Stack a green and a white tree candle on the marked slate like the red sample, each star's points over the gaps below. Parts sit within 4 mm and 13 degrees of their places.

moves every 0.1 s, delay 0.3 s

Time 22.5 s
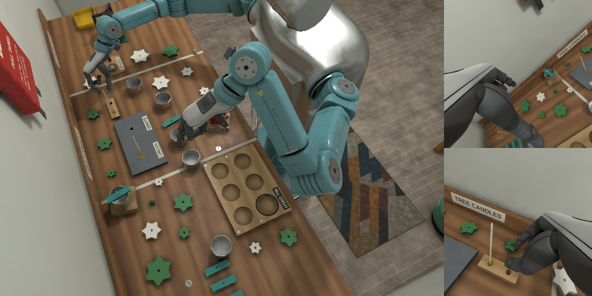C561 R391724436520589459410500457011t515528625i515565625m506544574e460687511 L491652343500600500590500543072t515512623i516394624m506456575e554651316

R503503494
R505506488t500501500
R507509484
R508510483
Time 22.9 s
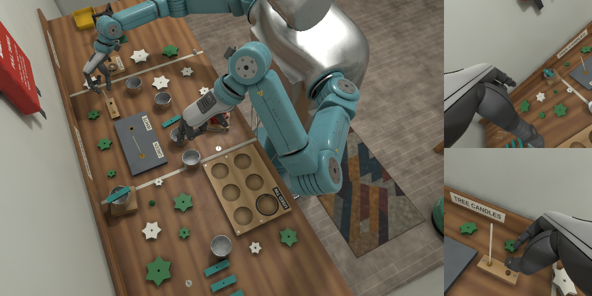C561 R391724436520589459410500457010t515529625i515564625m506544574e460687511 L491652343500600500590500543072t515512623i516394624m506456575e554651316

R507509485
R506507487
R504504491
R503503495
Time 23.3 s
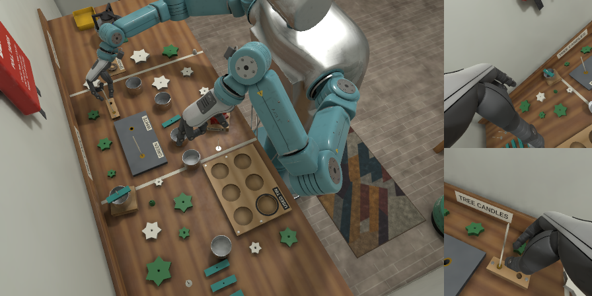C561 R394728430520589459410500457009t515529625i515564625m506543574e460689509 L491652343500600500590500543072t515512623i516394624m506456575e554651316

hold
hold
hold
Rt500505500i500496500
